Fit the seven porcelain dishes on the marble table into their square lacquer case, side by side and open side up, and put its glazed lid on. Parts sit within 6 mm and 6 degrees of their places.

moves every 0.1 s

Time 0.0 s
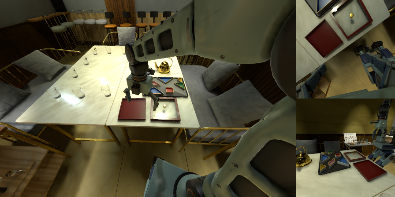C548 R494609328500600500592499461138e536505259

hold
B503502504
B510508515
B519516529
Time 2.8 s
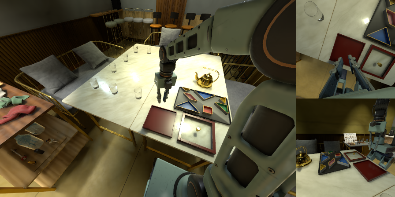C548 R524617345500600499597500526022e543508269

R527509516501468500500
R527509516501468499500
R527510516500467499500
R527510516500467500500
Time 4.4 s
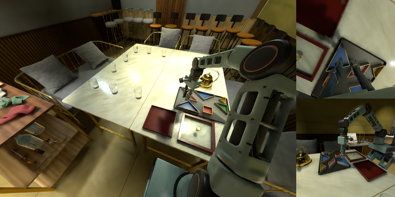C548 R577646376499600499462500593022e575533298

R517523510
R510517506
R505511504
R502505502
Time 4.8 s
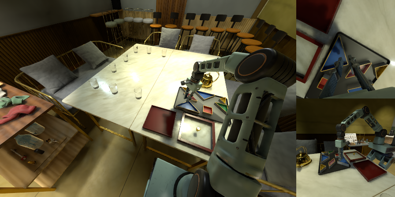C548 R582653378500600500462500593022e578539301

hold
hold
hold
hold
R498506499500499500500
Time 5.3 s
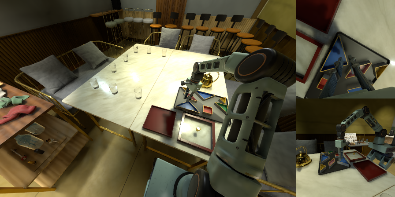C548 R581653378500600500462500593022e578539301

R497512498
R497519498
R498520499
R499517500
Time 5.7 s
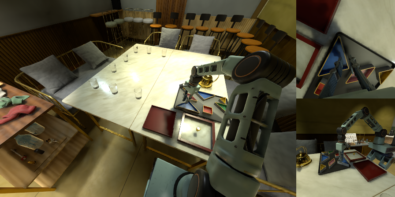C548 R580660378500600500462500592022e579542303

R500512500500499500500
R500506500
hold
hold
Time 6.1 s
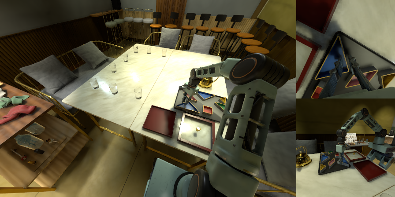C548 R580663378500600500461500592022e579544305

hold
R500500500500500500478
hold
hold
hold
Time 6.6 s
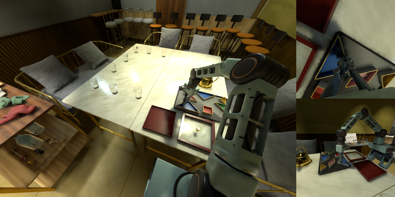C548 R580663378500600500461500592003e579544305

hold
hold
R500496500
R500490500
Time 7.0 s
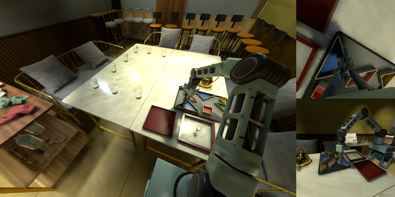C548 R580663378500600500461500592002e579543304

R499481499
R498472499500501500500
R489471495499506500500
R475477488499513500500
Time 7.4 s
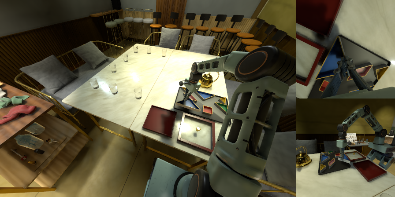C548 R577651376500600500467500594002e577538301

R466486484500521499500
R464492483500527500500
R465497484499531501500
R468499485499533500500
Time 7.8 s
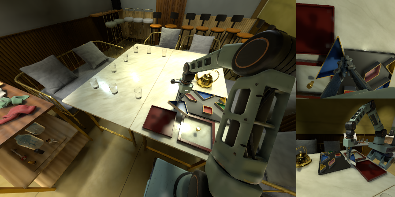C548 R561648369500600500509500600002e567528297

R471499485499533500500
R471499486500533501500
R472500487500533501500
R471500486499532500500
